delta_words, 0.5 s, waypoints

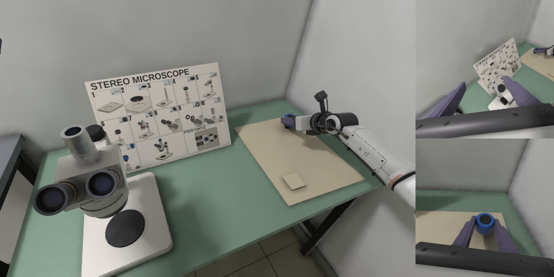R 334 478 657, -15 54 83, 98 0 17, 47. L -345 80 295, 19 65 74, 97 0 -25, 103. Base. Camera 1244, 0 66 75, 100 0 0

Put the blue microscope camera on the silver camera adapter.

R left 12 up 33 near 8 close 10 L right 0 B500500500
